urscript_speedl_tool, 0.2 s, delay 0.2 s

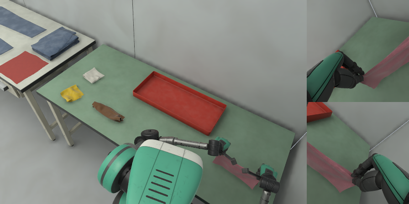R 560 1115 481, 8 99 9, 54 -12 84, 0, tips 16 40 124, 25 49 125, 7 50 125, -10 43 56, -22 42 51. L 394 1116 613, 6 100 6, -69 9 -72, 0, tips 16 -41 125, 24 -51 126, 6 -49 124, -10 -43 56, -22 -42 51. Base. Camera 1274, 2 76 65, 100 -3 0

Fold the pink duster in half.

speedl(in_tool([0.013, -0.045, 0.008, 0.06, 0.01, 0.00]), a=5) # right
rq_move(255) # right
set_thumb([0.000, 0.000, 0.000]) # right
set_index([0.000, 0.000, 0.000]) # right
set_middle([0.000, 0.000, 0.000]) # right
set_ring([0.000, 0.000, 0.000]) # right
set_little([0.000, 0.000, 0.000]) # right
speedl(in_tool([-0.002, 0.046, 0.006, -0.09, 0.03, 0.00]), a=5) # left
rq_move(255) # left
set_thumb([0.000, 0.000, 0.000]) # left
set_index([0.000, 0.000, 0.000]) # left
set_middle([0.000, 0.000, 0.000]) # left
set_ring([0.000, 0.000, 0.000]) # left
set_little([0.000, 0.000, 0.000]) # left
set_base([0.000, 0.000, 0.00])
